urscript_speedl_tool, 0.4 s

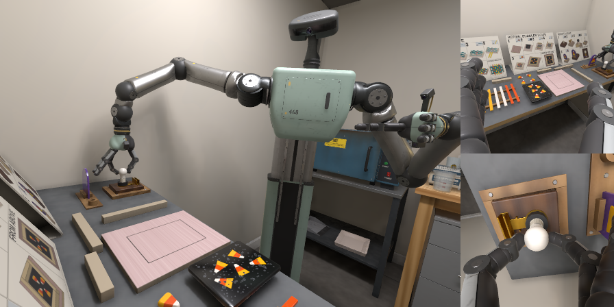R -419 246 840, 1 100 -1, -77 0 -64, 26, tips 0 -23 145, 23 92 138, 0 20 146, -23 91 138. L 388 -8 520, -94 7 -32, -32 5 95, 126, tips 0 76 145, 23 -74 147, 0 -74 147, -23 -74 147. Base. Camera 338, 1 17 99, 100 -8 0

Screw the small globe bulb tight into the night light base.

speedl(in_tool([-0.002, 0.002, 0.001, 0.01, 0.00, 0.78]), a=5) # right
rq_move(236) # right
set_thumb([0.000, 0.000, 0.000]) # right
set_index([0.000, -0.020, 0.011]) # right
set_middle([0.000, 0.000, 0.000]) # right
set_ring([0.000, -0.017, 0.009]) # right
speedl(in_tool([0.000, 0.001, 0.000, 0.00, 0.00, 0.00]), a=5) # left
rq_move(0) # left
set_thumb([0.000, 0.000, 0.000]) # left
set_index([0.000, 0.000, 0.000]) # left
set_middle([0.000, 0.000, 0.000]) # left
set_ring([0.000, 0.000, 0.000]) # left
set_base([0.000, 0.000, 0.000])
